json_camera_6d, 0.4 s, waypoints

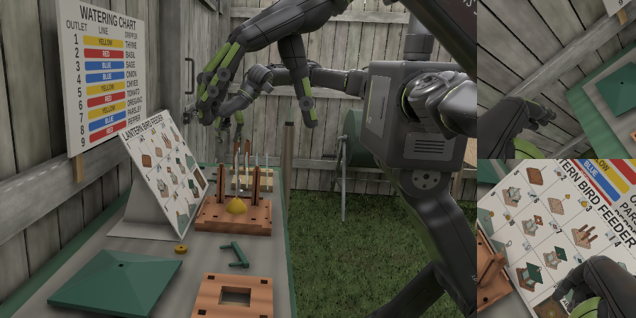R -33 -63 1167, -5 96 26, -93 5 -37, 20, tips 15 22 124, 15 71 125, 7 43 74, -10 40 66, -22 39 59. L 25 -51 429, -4 96 26, 100 6 -7, 96, tips 15 12 123, 21 -106 124, 4 -106 125, -13 -107 122, -28 -104 102. Base. Camera 1271, 4 -96 -26
{"right": {"position": [-0.033, -0.063, 1.167], "rotation": [0.367, 0.258, -0.894, -0.929, 0.049, -0.367], "gripper": 0.020, "thumb": [0.015, 0.022, 0.124], "index": [0.015, 0.071, 0.125], "middle": [0.007, 0.043, 0.074], "ring": [-0.010, 0.040, 0.066], "little": [-0.022, 0.039, 0.059]}, "left": {"position": [0.025, -0.051, 0.429], "rotation": [0.080, -0.259, 0.963, 0.996, 0.061, -0.066], "gripper": 0.096, "thumb": [0.015, 0.012, 0.123], "index": [0.021, -0.106, 0.124], "middle": [0.004, -0.106, 0.125], "ring": [-0.013, -0.107, 0.122], "little": [-0.028, -0.104, 0.102]}, "base": [0.000, 0.000, 0.000]}

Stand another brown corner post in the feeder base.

{"right": {"position": [-0.022, -0.091, 1.276], "rotation": [0.736, 0.212, -0.643, -0.675, 0.165, -0.719], "gripper": 0.020, "thumb": [0.015, 0.023, 0.124], "index": [0.015, 0.071, 0.125], "middle": [0.007, 0.043, 0.074], "ring": [-0.010, 0.040, 0.065], "little": [-0.021, 0.040, 0.059]}, "left": {"position": [0.025, -0.051, 0.428], "rotation": [0.079, -0.258, 0.963, 0.996, 0.060, -0.066], "gripper": 0.096, "thumb": [0.015, 0.012, 0.123], "index": [0.021, -0.106, 0.124], "middle": [0.004, -0.106, 0.125], "ring": [-0.013, -0.107, 0.122], "little": [-0.028, -0.104, 0.102]}, "base": [0.000, 0.000, 0.000]}
